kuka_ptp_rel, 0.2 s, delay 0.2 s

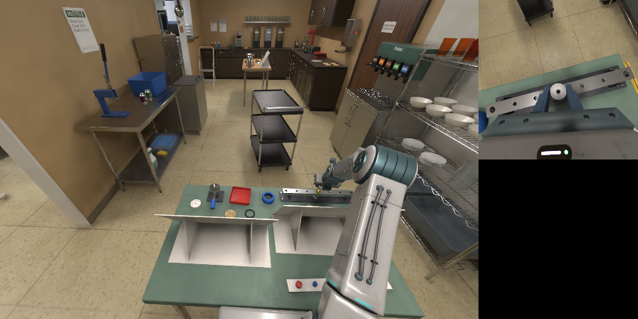R joints 29 52 11 86 -3 12 -12, 717 -238 101, 51 -8 -85, -17 -99 -1, 31. Torso joints 609. Base. Camera 10 154 795, 79 4 -61, 5 -100 0

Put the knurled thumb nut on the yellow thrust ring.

PTP_REL {A1 -0.13, A2 0.74, A3 -0.12, A4 -0.10, A5 -0.04, A6 -0.63, A7 0.00}
GRIP(0.0)
